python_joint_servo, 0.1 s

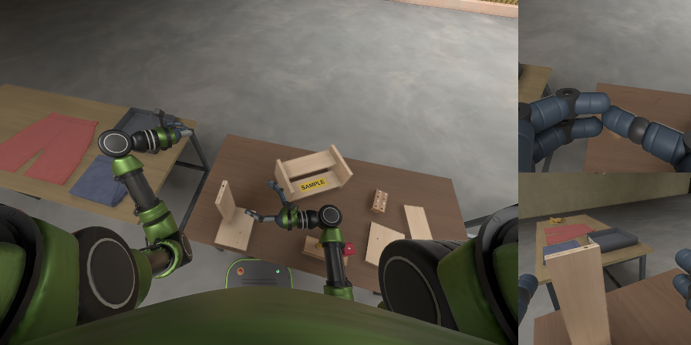R joints 2 -29 122 87 -95 6, 354 -6 352, 60 80 -8, 80 -60 0, 118, tips 0 -68 146, 12 67 147, -12 67 147. L joints 26 9 124 68 -100 64, 589 280 464, 84 -17 -52, -20 -98 0, 0, tips 0 6 129, 12 -5 129, -12 -8 131. Torso joints 793. Base. Head 0 60. Camera 99 1 982, 50 0 -87, 0 -100 0
right.servo_j([0.029, -0.507, 2.134, 1.510, -1.658, 0.099])
right.gripper.move(0.118)
right.move_thumb(0.000, -0.068, 0.146)
right.move_index(0.012, 0.067, 0.147)
right.move_middle(-0.012, 0.067, 0.147)
left.servo_j([0.461, 0.163, 2.167, 1.184, -1.754, 1.121])
left.gripper.move(0.000)
left.move_thumb(0.000, 0.006, 0.129)
left.move_index(0.012, -0.005, 0.129)
left.move_middle(-0.012, -0.008, 0.131)
torso.move(0.793)
base.move(0.000, 0.000, 0.000)
head.move(0.000, 1.050)

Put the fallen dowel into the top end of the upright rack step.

right.servo_j([0.027, -0.507, 2.128, 1.510, -1.655, 0.092])
left.servo_j([0.461, 0.158, 2.165, 1.183, -1.750, 1.113])
left.move_thumb(0.000, 0.005, 0.128)
left.move_index(0.012, -0.004, 0.129)
left.move_middle(-0.012, -0.003, 0.127)
torso.move(0.818)
base.move(0.000, 0.000, 0.001)
head.move(-0.002, 1.051)
